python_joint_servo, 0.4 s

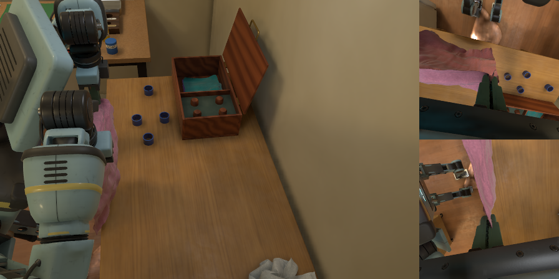R joints 153 37 -69 110 -50 111 -3, 358 -143 355, 0 8 -100, 100 -1 0, 2. L joints 161 30 -79 105 132 -107 85, 358 108 356, -1 0 -100, 1 100 0, 2. Torso joints 310. Base. Camera 488 -597 959, 18 64 -74, 98 -19 7
right.servo_j([2.676, 0.637, -1.198, 1.912, -0.874, 1.930, -0.044])
right.gripper.move(0.002)
left.servo_j([2.814, 0.520, -1.374, 1.841, 2.308, -1.875, 1.490])
left.gripper.move(0.002)
torso.move(0.310)
base.move(0.000, 0.000, 0.000)

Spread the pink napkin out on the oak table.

right.servo_j([2.648, 0.645, -1.205, 1.936, -0.899, 1.911, -0.047])
right.gripper.move(0.000)
left.servo_j([2.787, 0.530, -1.383, 1.870, 2.282, -1.854, 1.490])
left.gripper.move(0.003)
